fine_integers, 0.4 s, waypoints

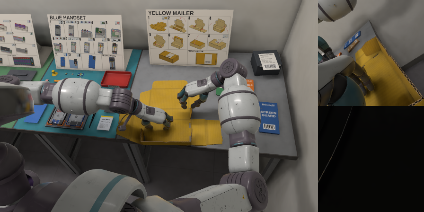R 687 -204 82, -5 24 -97, -23 94 24, 15, tips 21 45 151, 30 80 155, 6 80 155. L 578 -78 25, 17 3 -98, -28 96 -2, 45, tips 22 -25 153, 30 -92 154, 5 -91 154. Base. Camera 22 -358 986, 55 25 -79, 29 -95 -10
68659,-20362,8162,3759,-30729,-3794,1513,2063,4472,15072,2958,8022,15453,596,8027,15464,57813,-7835,2454,-4246,29330,121,4541,2165,-2548,15313,3002,-9151,15449,543,-9106,15423,0,0,0

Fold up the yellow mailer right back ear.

69253,-21904,7898,3731,-30531,-4248,1721,2257,4172,15247,2956,7974,15413,599,8005,15479,57875,-7796,1363,-4216,29366,407,5179,2172,-2496,15300,3077,-10184,15621,547,-9129,15430,0,0,0
